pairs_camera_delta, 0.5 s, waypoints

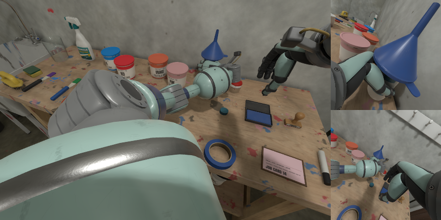R 249 -70 376, -3 57 82, 25 -79 56, 44, tips 15 17 125, 22 76 126, 4 77 125, -12 77 122. L 247 -254 839, 26 -32 91, 96 20 -20, 67, tips 15 -3 124, 21 -85 125, 4 -86 125, -13 -86 122. Camera 543, -1 -68 -73

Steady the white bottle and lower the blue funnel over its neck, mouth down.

R: position x=+0 y=+0 z=-1 grip=+1 thumb thumb_x=+0 thumb_y=+0 thumb_z=+0 index index_x=+0 index_y=+0 index_z=+0 middle middle_x=+0 middle_y=+0 middle_z=+0 ring ring_x=+0 ring_y=+0 ring_z=+0 | L: position x=-9 y=+5 z=+36 rotation rx=+0.1 ry=+0.2 rz=+0.2 grip=-15 thumb thumb_x=+1 thumb_y=-8 thumb_z=+1 index index_x=+0 index_y=+5 index_z=+0 middle middle_x=+0 middle_y=+4 middle_z=-1 ring ring_x=+0 ring_y=+1 ring_z=+0
